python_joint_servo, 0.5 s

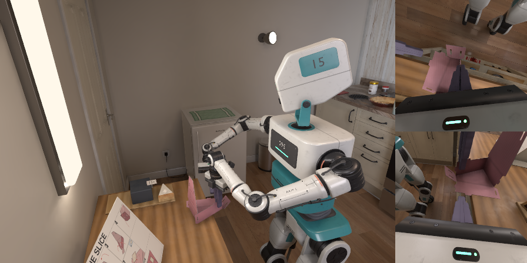R joints 9 74 -32 97 -51 59 -94, 386 -271 17, 12 79 -59, 99 -14 2, 0. L joints 65 -10 -74 76 -117 101 -75, 391 -125 44, -3 -2 -100, -43 90 -1, 1. Torso joints 385. Base. Camera 659 836 846, -18 -91 -38, -98 21 -6
right.servo_j([0.154, 1.298, -0.562, 1.700, -0.886, 1.022, -1.635])
right.gripper.move(0.000)
left.servo_j([1.140, -0.175, -1.292, 1.325, -2.047, 1.764, -1.302])
left.gripper.move(0.001)
torso.move(0.385)
base.move(0.000, 0.000, 0.000)

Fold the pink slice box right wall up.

right.servo_j([0.131, 1.240, -0.603, 1.763, -0.942, 0.918, -1.590])
left.servo_j([1.140, -0.175, -1.293, 1.326, -2.048, 1.764, -1.300])
left.gripper.move(0.000)
